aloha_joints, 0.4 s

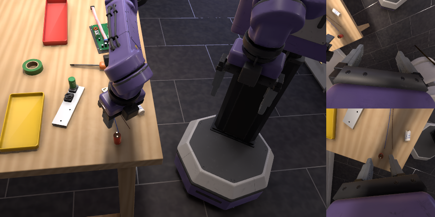R joints 80 48 100 83 27 133 101, 552 -330 117, -13 -23 -97, -89 46 1, 46. L joints 142 -12 44 73 6 -86 73, 485 -70 271, 0 0 -100, 0 100 0, 94. Torso joints 730. Camera 942 -84 711, -61 -20 -77, -41 91 9
[2.482, -0.204, 0.771, 1.269, 0.105, -1.509, 1.281, 1.00, 1.391, 0.845, 1.753, 1.441, 0.471, 2.316, 1.757, 0.49, 0.730]

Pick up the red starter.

[2.481, -0.202, 0.771, 1.270, 0.105, -1.509, 1.279, 1.00, 1.329, 0.820, 1.763, 1.415, 0.470, 2.230, 1.780, 0.49, 0.730]
